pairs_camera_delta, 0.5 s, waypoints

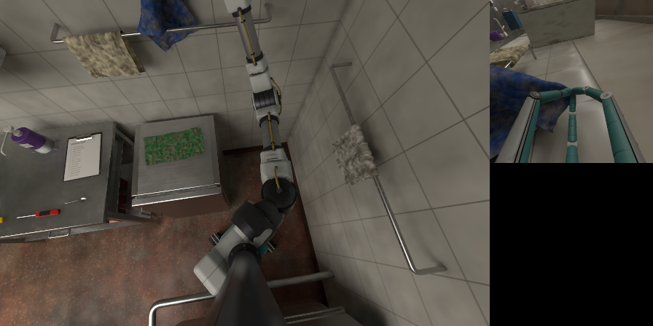R -291 -617 576, -96 -27 5, 22 -86 -46, 0, tips 0 -3 201, 5 3 201, -5 6 201. Base. Camera 1174, 0 -36 -93

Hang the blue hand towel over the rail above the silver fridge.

position x=+46 y=+152 z=+138 rotation rx=+1.4 ry=+3.8 rz=-0.8 grip=+14 thumb thumb_x=+0 thumb_y=+16 thumb_z=-6 index index_x=-17 index_y=-10 index_z=-8 middle middle_x=+18 middle_y=-13 middle_z=-9 | base forward=+0 left=+0 turn_left=+0.0
